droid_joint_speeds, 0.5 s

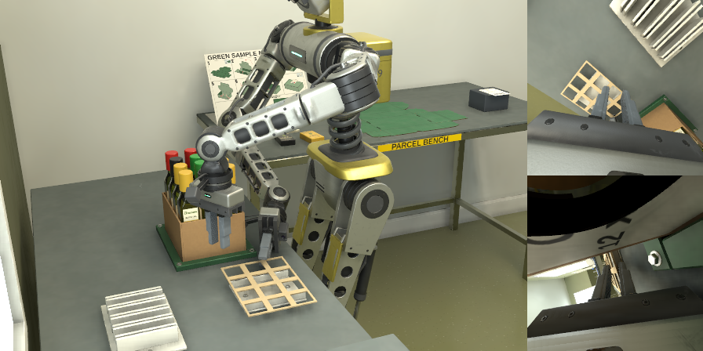R joints 43 -9 -117 69 134 37 17, 304 269 792, 45 83 -32, -12 -29 -95, 15. L joints 103 66 -123 93 -86 68 57, 437 391 922, 0 0 -100, 52 -85 0, 22. Torso joints 463. Base. Camera 714 1587 1522, -28 -89 -35, -95 31 -3

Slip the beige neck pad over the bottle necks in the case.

[-0.09, 0.01, -0.01, -0.10, -0.60, 0.13, 0.35, 0.86, 0.00, 0.00, 0.00, 0.00, 0.00, 0.00, 0.00, 0.80, 0.000, 0.000, 0.000, 0.000]
